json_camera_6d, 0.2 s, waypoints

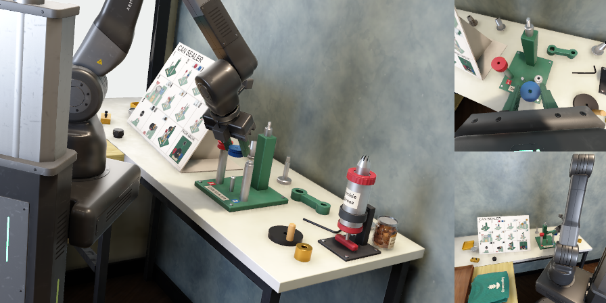R 23 -9 1532, 20 61 76, 84 29 -46, 39. Base. Camera 642, 14 -93 -33
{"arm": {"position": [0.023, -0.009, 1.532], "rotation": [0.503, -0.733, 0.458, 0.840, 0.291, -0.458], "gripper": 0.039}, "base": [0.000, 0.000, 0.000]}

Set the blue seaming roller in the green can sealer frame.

{"arm": {"position": [0.037, -0.001, 1.518], "rotation": [0.524, -0.727, 0.444, 0.822, 0.296, -0.486], "gripper": 0.028}, "base": [0.000, 0.000, 0.000]}
